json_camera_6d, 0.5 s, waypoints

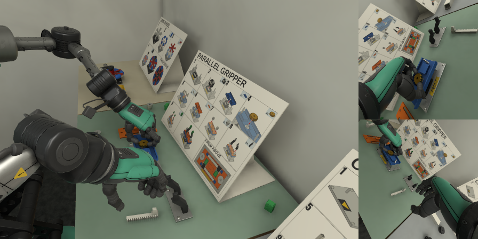R -88 140 445, -2 84 55, 66 -40 64, 40, tips 15 19 124, 21 74 126, 4 74 125, -12 75 122, -28 77 109. L -107 79 733, 5 80 60, -95 -14 26, 16, tips 17 -24 107, 17 -67 108, 6 -44 68, -10 -41 60, -22 -41 55. Base. Camera 1342, 2 -84 -55
{"right": {"position": [-0.088, 0.140, 0.445], "rotation": [-0.751, -0.375, 0.544, 0.660, -0.399, 0.636], "gripper": 0.040, "thumb": [0.015, 0.019, 0.124], "index": [0.021, 0.074, 0.126], "middle": [0.004, 0.074, 0.125], "ring": [-0.012, 0.075, 0.122], "little": [-0.028, 0.077, 0.109]}, "left": {"position": [-0.107, 0.079, 0.733], "rotation": [-0.296, 0.588, -0.753, -0.954, -0.142, 0.265], "gripper": 0.016, "thumb": [0.017, -0.024, 0.107], "index": [0.017, -0.067, 0.108], "middle": [0.006, -0.044, 0.068], "ring": [-0.010, -0.041, 0.060], "little": [-0.022, -0.041, 0.055]}, "base": [0.000, 0.000, 0.000]}

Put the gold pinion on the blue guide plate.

{"right": {"position": [-0.088, 0.140, 0.445], "rotation": [-0.751, -0.375, 0.544, 0.660, -0.399, 0.636], "gripper": 0.041, "thumb": [0.015, 0.019, 0.124], "index": [0.021, 0.074, 0.126], "middle": [0.004, 0.074, 0.125], "ring": [-0.012, 0.075, 0.122], "little": [-0.028, 0.077, 0.109]}, "left": {"position": [-0.108, 0.081, 0.733], "rotation": [-0.286, 0.579, -0.764, -0.955, -0.109, 0.274], "gripper": 0.013, "thumb": [0.017, -0.026, 0.105], "index": [0.018, -0.064, 0.107], "middle": [0.006, -0.043, 0.068], "ring": [-0.010, -0.041, 0.061], "little": [-0.021, -0.041, 0.055]}, "base": [0.000, 0.000, 0.000]}
